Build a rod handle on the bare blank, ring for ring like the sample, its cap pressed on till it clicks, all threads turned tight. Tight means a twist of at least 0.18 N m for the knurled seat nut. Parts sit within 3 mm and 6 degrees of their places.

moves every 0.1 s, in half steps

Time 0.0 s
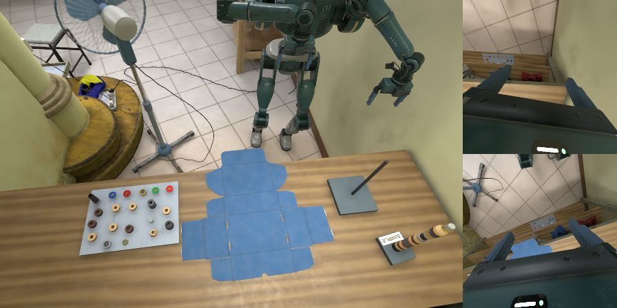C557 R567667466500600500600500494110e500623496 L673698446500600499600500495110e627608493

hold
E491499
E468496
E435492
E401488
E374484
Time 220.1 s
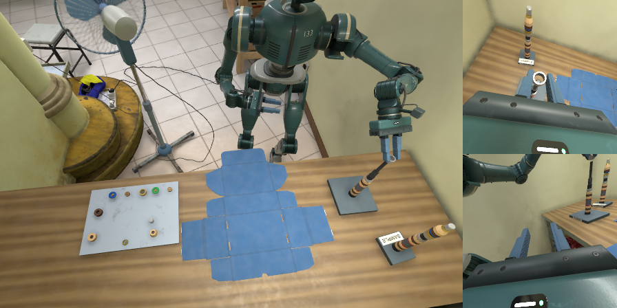C557 R559702443598500479479500402042e495727524 L632665352515564425402500481026e675659441

hold
L499510502
L498522501
L498540501
L500550500
L500558500
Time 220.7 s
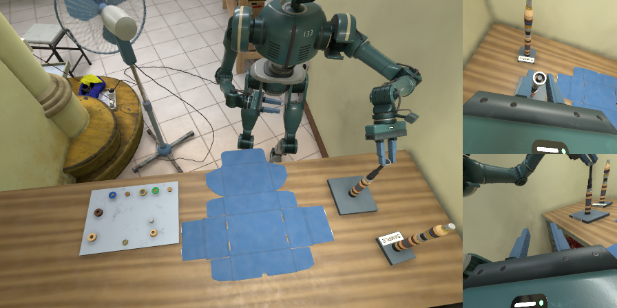C557 R559702443598500479479500402042e495727524 L632671352515564425402500481026e676662442

L500556500
L500546500
L500530500
L500516500
hold
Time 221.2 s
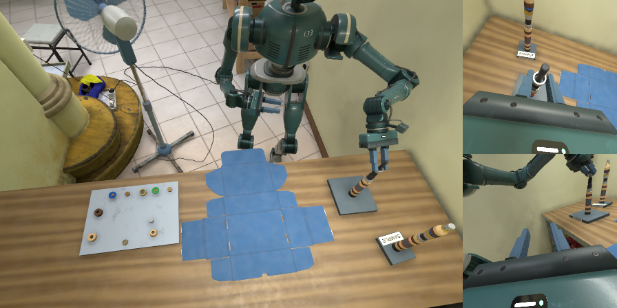C557 R559702443598500479479500402042e495727524 L632683352515564425402500481026e677666444

hold
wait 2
L500502500
L500506500
L500510500
L500512500
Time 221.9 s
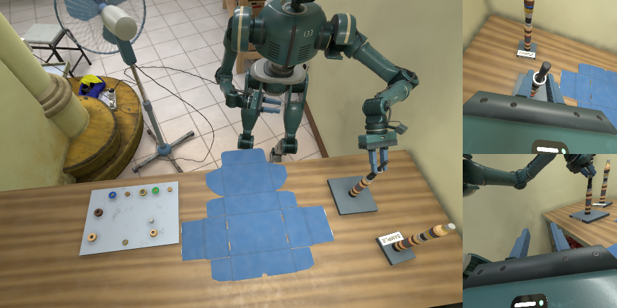C557 R559702443598500479479500402042e495727524 L632684352515564425402500481026e677666444

L500512500
L500512500
L500512500
L500512500
L500512500
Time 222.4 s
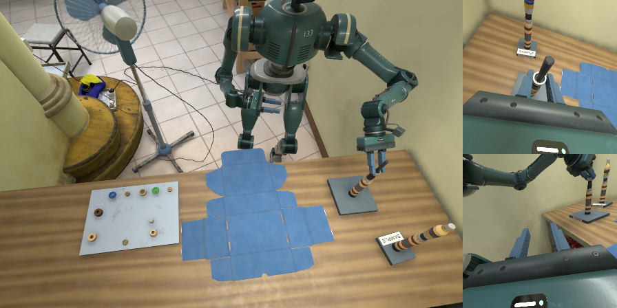C557 R559702443598500479479500402042e495727524 L632688352515564425402500481026e677668445

L500512500
L500512500
L500512500
L500512500
L500512500
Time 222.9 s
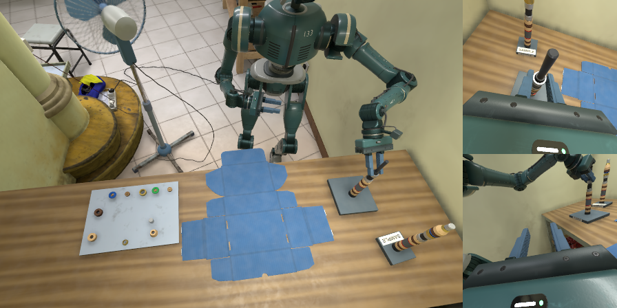C557 R559702443598500479479500402042e495727524 L632691352515564425402500481026e677669445

L500510500
hold
hold
hold
L500500500500500500513
hold
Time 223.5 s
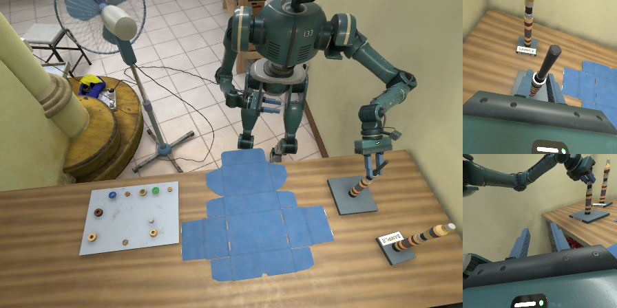C557 R559702443598500479479500402042e495727524 L632692352515564425402500481033e677669445

hold
hold
L499498504
L498494514
L494488527502500501500
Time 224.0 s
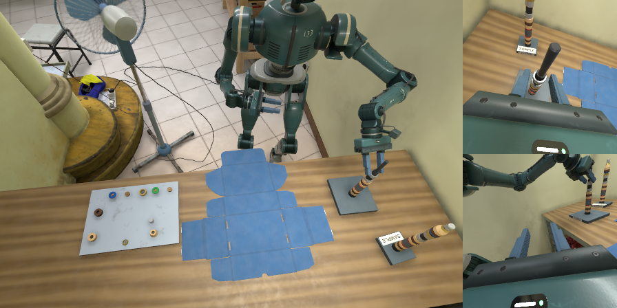C557 R559702443598500479479500402042e495727524 L632691354515564425402500481039e678669446

L489482545504502501500
L486478556510504503500
L482482565518508503500
L475486566524512503500
L471490565522514502500
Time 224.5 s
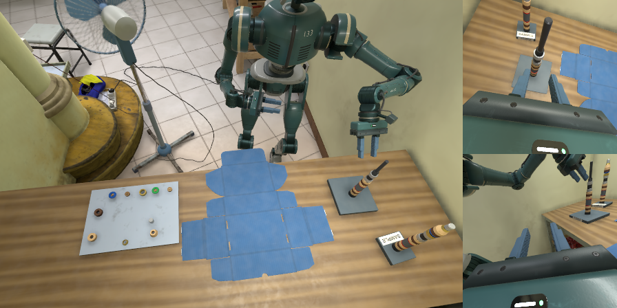C557 R559702443598500479479500402042e495727524 L627686370508574433401500488039e681666448

L471492558516514502500
L479496544
L488498528504504499500
L492500512
hold
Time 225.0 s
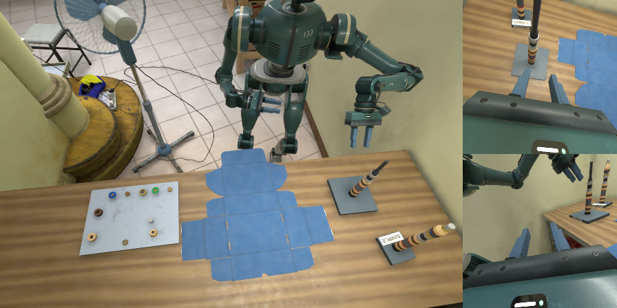C557 R559702443598500479479500402042e495727524 L622685378504578437400500494039e682665449

hold
hold
R500498500 L500498500
R500488500e500488500 L500488500e502484501
R500472500e500472500 L500472500e502468501
R500458500e500460500 L500456500e502456501
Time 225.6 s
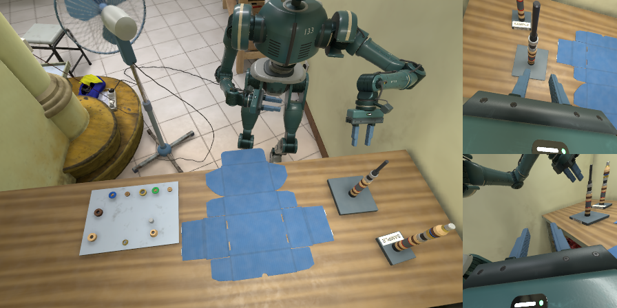C557 R559699443598500479479500402042e495725524 L622683378504578437400500494039e682661449

R500448500e499456496 L500448500e501454498
R500448500e497456495 L500448500e501454498
R500454500e499458498 L500454500e500456500
R500460500e500458500 L500460500e500460500
R500460500e501458502 L500460500e500460500
